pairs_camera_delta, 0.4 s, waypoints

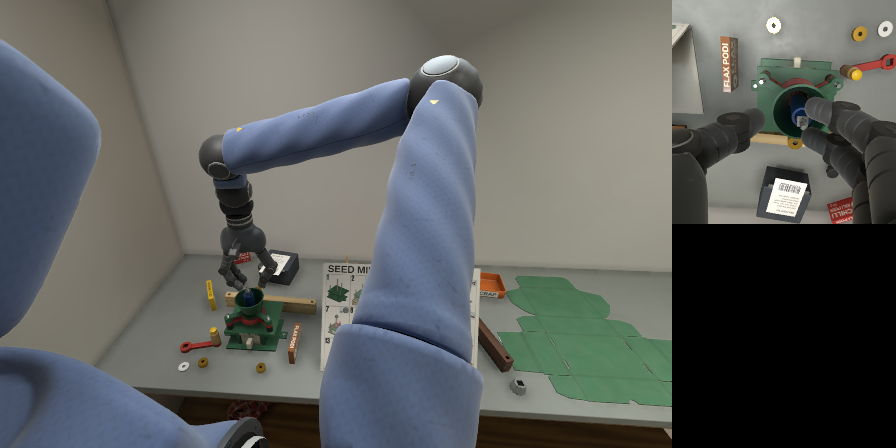R -227 152 842, 1 86 51, -100 -4 7, 34, tips 0 -29 177, 15 28 178, -15 28 178. Base. Camera 798, -1 -86 -51

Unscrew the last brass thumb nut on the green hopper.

position x=-13 y=-19 z=+60 rotation rx=+0.3 ry=+14.4 rz=+8.4 grip=+1 thumb thumb_x=+0 thumb_y=-1 thumb_z=+1 index index_x=+0 index_y=+0 index_z=+0 middle middle_x=+0 middle_y=+0 middle_z=+0 | base forward=+0 left=+0 turn_left=+0.0
